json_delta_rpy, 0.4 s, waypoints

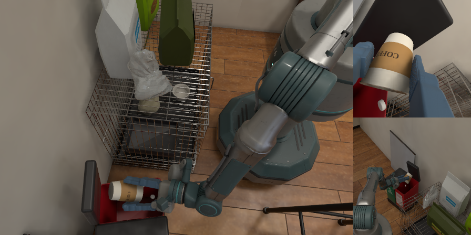R 608 449 493, 98 -11 -16, -2 -87 49, 61. Camera 467 626 1190, 2 -53 -85, -99 -11 4

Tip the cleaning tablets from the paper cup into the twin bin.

{"arm": {"position": {"x": 0.1, "y": -0.1, "z": 0.4}, "rotation": {"roll": 16.8, "pitch": -1.0, "yaw": -3.0}, "grip": 0.66}}
